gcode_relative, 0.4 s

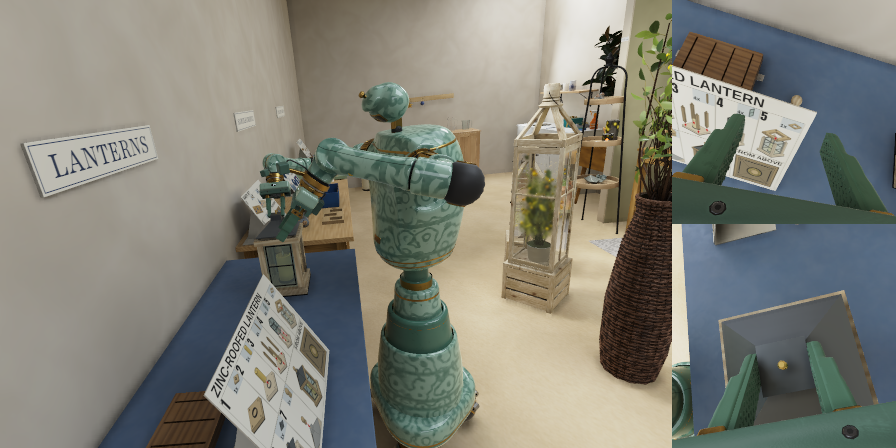R 496 -131 305, 14 57 -81, 97 -25 -1, 39. L 506 357 402, 64 -10 -77, -17 -98 -1, 65. Base. Camera 553 1197 689, -20 -93 -33, -97 24 -10

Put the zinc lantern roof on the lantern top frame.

T1 G91 G1 X-0.6 Y0.0 Z-6.6 A-0.1 B-0.1 C0.0 S29.5
